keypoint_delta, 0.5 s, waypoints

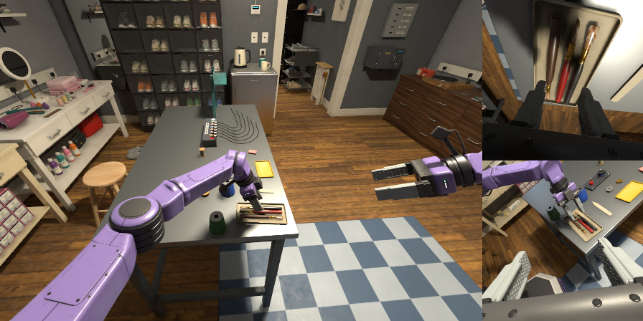R 344 348 369, -79 53 29, 46 21 87, 94. L 68 596 525, 41 91 -1, 3 -1 100, 46. Camera 1464, 0 60 80, 100 0 0

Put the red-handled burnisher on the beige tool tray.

R500500500 L481403501502500538498500460
